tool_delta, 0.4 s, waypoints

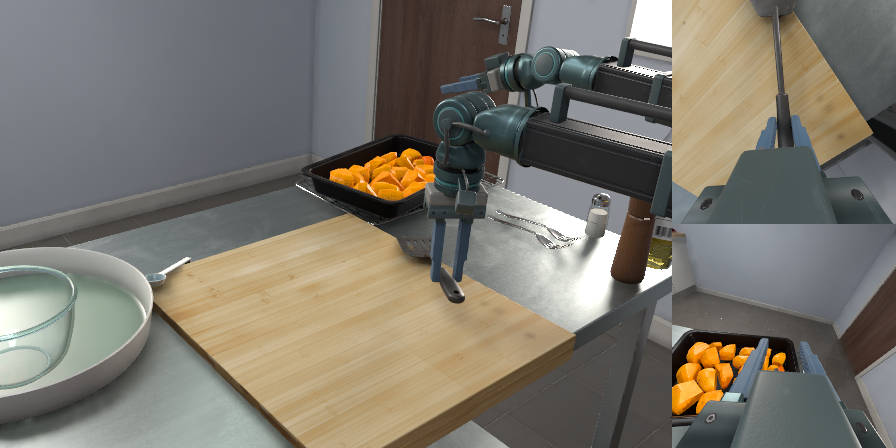R 255 363 1417, -58 35 73, 74 -15 66, 46. L 181 517 921, 0 100 2, 100 0 7, 21. Camera 599, 1 43 90, 100 -3 0

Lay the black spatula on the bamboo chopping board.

R501500500500500500500 L453413499501504472479
